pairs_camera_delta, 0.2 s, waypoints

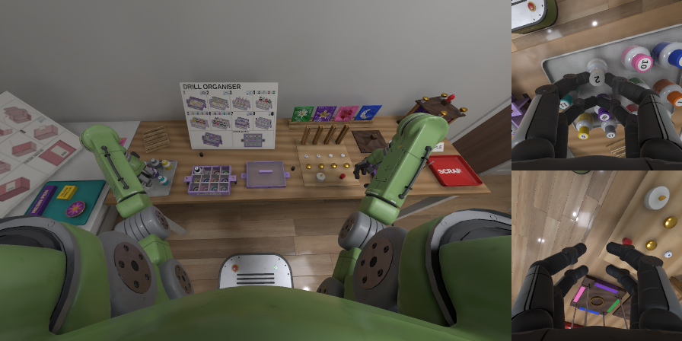R 418 31 647, 0 53 85, -50 -74 46, 26, tips 18 -21 146, 18 21 147, -18 21 147, -18 -21 147. L -461 40 719, 0 52 85, -97 -21 13, 15, tips 18 16 146, 18 -15 146, -18 -5 142, -18 7 142. Base. Camera 685, 0 -53 -85

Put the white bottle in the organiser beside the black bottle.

R: position x=+0 y=+0 z=+0 rotation rx=+0.1 ry=-0.1 rz=-0.1 grip=+1 thumb thumb_x=+0 thumb_y=+0 thumb_z=+1 index index_x=+0 index_y=+1 index_z=+0 middle middle_x=+0 middle_y=+1 middle_z=+0 ring ring_x=+0 ring_y=-1 ring_z=+0 | L: position x=+0 y=-2 z=-4 rotation rx=+0.4 ry=-0.2 rz=-0.3 grip=-15 thumb thumb_x=+0 thumb_y=-21 thumb_z=-10 index index_x=+0 index_y=+30 index_z=-16 middle middle_x=+0 middle_y=+18 middle_z=-10 ring ring_x=+0 ring_y=-19 ring_z=-10 | base forward=+0 left=+0 turn_left=+0.0
